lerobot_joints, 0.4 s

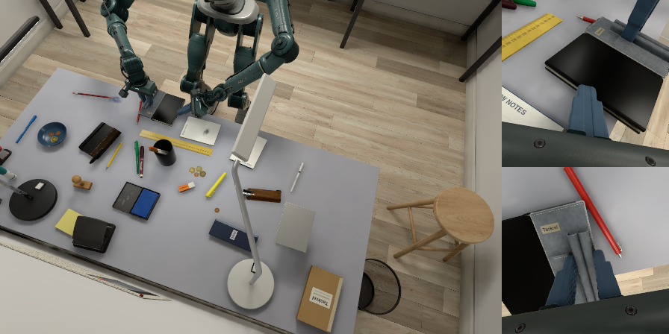R joints 63 23 -68 73 63 -92 -134, 542 -137 35, 0 0 -100, -3 -100 0, 21. L joints 78 31 -118 85 38 5 -139, 538 12 20, 38 -77 -51, -90 -44 -1, 0. Torso joints 331. Base. Camera 1178 477 1111, -41 -8 -91, -31 95 5
{"right_j1.pos": 63.1, "right_j2.pos": 23.1, "right_j3.pos": -67.9, "right_j4.pos": 72.8, "right_j5.pos": 63.4, "right_j6.pos": -92.2, "right_j7.pos": -134.1, "right_grip.pos": 19, "left_j1.pos": 78.3, "left_j2.pos": 30.8, "left_j3.pos": -118.3, "left_j4.pos": 85.0, "left_j5.pos": 37.5, "left_j6.pos": 5.0, "left_j7.pos": -139.3, "left_grip.pos": 0, "t1.pos": 330.6, "forward.pos": 0.0, "left.pos": 0.0, "turn_left.pos": 0.0}

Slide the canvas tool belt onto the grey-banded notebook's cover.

{"right_j1.pos": 63.0, "right_j2.pos": 21.4, "right_j3.pos": -67.8, "right_j4.pos": 72.2, "right_j5.pos": 63.7, "right_j6.pos": -91.5, "right_j7.pos": -133.7, "right_grip.pos": 16, "left_j1.pos": 78.0, "left_j2.pos": 30.1, "left_j3.pos": -118.0, "left_j4.pos": 84.7, "left_j5.pos": 37.6, "left_j6.pos": 5.4, "left_j7.pos": -139.3, "left_grip.pos": 0, "t1.pos": 330.4, "forward.pos": 0.0, "left.pos": 0.2, "turn_left.pos": 0.0}
